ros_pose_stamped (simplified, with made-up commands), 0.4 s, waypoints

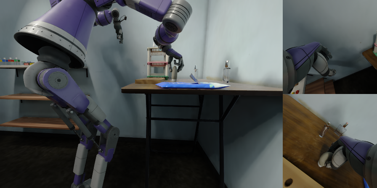R 453 -341 827, 0 1 -100, 50 -87 -1, 27, tips 14 24 125, 24 65 126, 6 65 125, -10 40 61. L 525 228 1102, 0 0 -100, -82 -57 0, 43, tips 15 -18 124, 24 -75 125, 6 -76 125, -10 -40 66. Base. Camera -369 -665 806, 80 58 -16, 59 -81 0
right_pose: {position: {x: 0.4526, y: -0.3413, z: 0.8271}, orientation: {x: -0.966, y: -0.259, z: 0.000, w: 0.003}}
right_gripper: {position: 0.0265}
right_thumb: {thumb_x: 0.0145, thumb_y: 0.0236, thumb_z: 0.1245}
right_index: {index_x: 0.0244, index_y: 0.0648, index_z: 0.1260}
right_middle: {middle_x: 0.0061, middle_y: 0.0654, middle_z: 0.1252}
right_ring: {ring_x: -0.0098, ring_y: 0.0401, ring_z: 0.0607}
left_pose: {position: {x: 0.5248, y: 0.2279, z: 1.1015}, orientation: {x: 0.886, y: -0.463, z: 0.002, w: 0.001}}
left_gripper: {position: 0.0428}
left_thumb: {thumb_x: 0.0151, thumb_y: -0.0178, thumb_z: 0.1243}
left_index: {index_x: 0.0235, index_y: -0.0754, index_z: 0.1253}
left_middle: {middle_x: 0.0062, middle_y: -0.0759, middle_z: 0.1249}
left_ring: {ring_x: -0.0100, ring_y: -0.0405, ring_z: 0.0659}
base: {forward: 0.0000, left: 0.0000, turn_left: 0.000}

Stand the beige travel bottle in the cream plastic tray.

right_pose: {position: {x: 0.4633, y: -0.3367, z: 0.8582}, orientation: {x: -0.961, y: -0.276, z: 0.000, w: 0.003}}
right_gripper: {position: 0.0116}
right_thumb: {thumb_x: 0.0157, thumb_y: 0.0370, thumb_z: 0.1219}
right_index: {index_x: 0.0231, index_y: 0.0568, index_z: 0.1240}
right_middle: {middle_x: 0.0059, middle_y: 0.0606, middle_z: 0.1236}
right_ring: {ring_x: -0.0098, ring_y: 0.0411, ring_z: 0.0573}
left_gripper: {position: 0.0433}
left_thumb: {thumb_x: 0.0154, thumb_y: -0.0174, thumb_z: 0.1243}
left_middle: {middle_x: 0.0061, middle_y: -0.0760, middle_z: 0.1250}
left_ring: {ring_x: -0.0100, ring_y: -0.0405, ring_z: 0.0660}
base: {forward: 0.0000, left: 0.0001, turn_left: 0.000}
